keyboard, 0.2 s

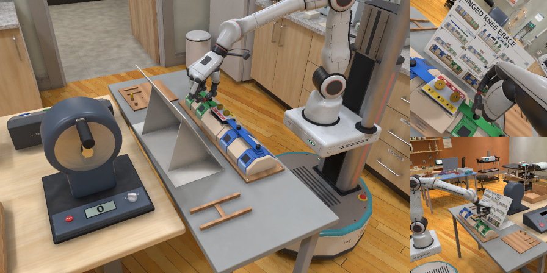R 7 713 1226, -3 100 -1, -82 -3 -58, 0, tips 25 52 154, 26 80 157, 9 64 90, -15 60 80, -31 59 72. Base. Camera 825, 1 59 81, 100 -2 0

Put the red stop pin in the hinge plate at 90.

> d21 r4 s23 q3
